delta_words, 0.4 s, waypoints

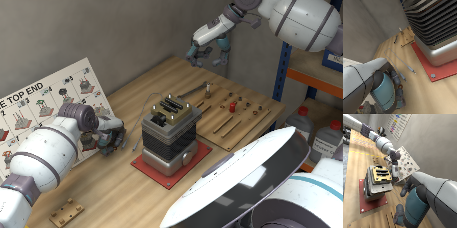R 104 687 1046, 0 100 1, -100 0 -7, 13, tips 24 34 133, 26 82 135, 9 54 92. L -214 966 962, -1 100 0, -48 0 -88, 5, tips 24 -39 134, 27 -74 136, 9 -55 93. Base. Camera 1786, -1 65 76, 100 1 0

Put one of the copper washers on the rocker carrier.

R right 0 open 1t500500501i500500500m500500500 L down 1 tipaway 0 close 5t500498499i500503499m500501500 B500500500
